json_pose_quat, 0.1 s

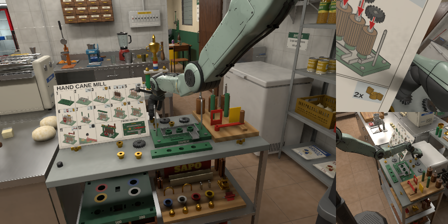R 813 -169 20, 12 14 -98, 75 -66 0, 33, tips 20 31 148, 31 83 150, 8 83 149, -13 48 79. Camera -122 492 515, 71 -59 -39, -66 -75 -5
{"arm": {"position": [0.813, -0.169, 0.020], "rotation": [0.040, -0.908, -0.408, -0.086], "gripper": 0.033, "thumb": [0.020, 0.031, 0.148], "index": [0.031, 0.083, 0.150], "middle": [0.008, 0.083, 0.149], "ring": [-0.013, 0.048, 0.079]}}

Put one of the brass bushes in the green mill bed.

{"arm": {"position": [0.813, -0.169, 0.015], "gripper": 0.036, "thumb": [0.020, 0.029, 0.148], "index": [0.031, 0.084, 0.150], "middle": [0.008, 0.084, 0.150]}}
